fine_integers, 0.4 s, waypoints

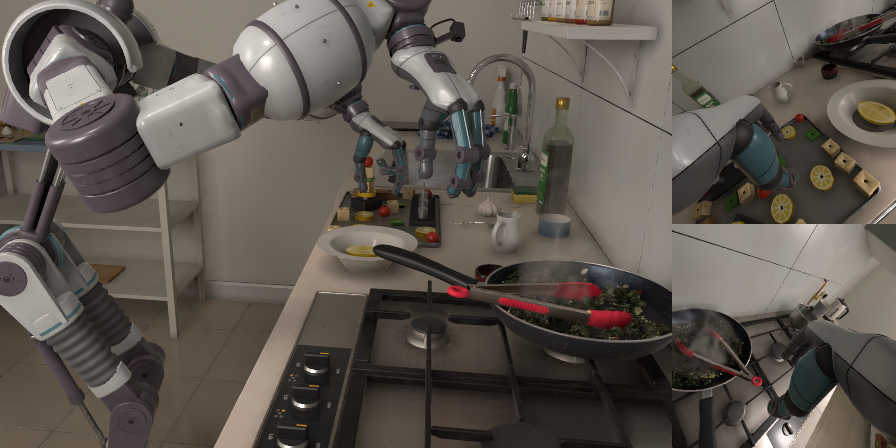R 627 -656 269, -3 -1 -100, 25 -97 1, 76, tips 21 10 153, 30 106 155, 5 106 155. L 666 -89 100, -5 -14 -99, -88 48 -3, 36, tips 21 -18 153, 22 -94 155, 9 -55 93. Base. Camera 355 -1470 480, 14 94 -32, 99 -15 0
62705,-65551,26922,31065,3872,-470,7630,2146,961,15333,2956,10611,15470,533,10650,15453,66598,-8947,9979,15391,-26084,1434,3613,2143,-1805,15346,2175,-9442,15462,889,-5473,9314,0,0,0

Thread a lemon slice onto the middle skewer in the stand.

62699,-65569,26930,31057,3872,-465,7649,2151,968,15335,2992,10670,15472,540,10565,15473,62064,-10115,6293,15211,-25714,1408,3221,2139,-2202,15350,2126,-9417,15463,789,-5473,9314,16,2,1
